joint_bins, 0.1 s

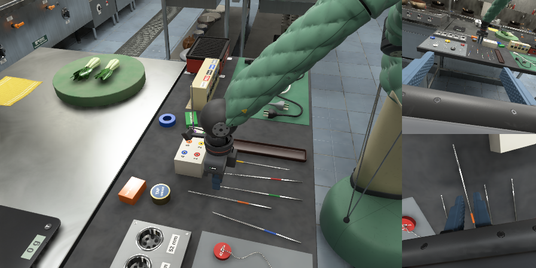R joints 131 13 134 100 41 43 17, 616 -733 56, 0 0 -100, -100 1 0, 16. L joints 52 39 -29 108 120 -60 140, 750 103 323, 2 -99 -11, -100 -2 -1, 110. Torso joints 564. Camera 1167 -629 677, -75 -20 -63, -25 97 -1

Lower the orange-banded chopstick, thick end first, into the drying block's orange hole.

128 128 128 128 128 128 128 36 128 128 128 128 128 128 128 255 128
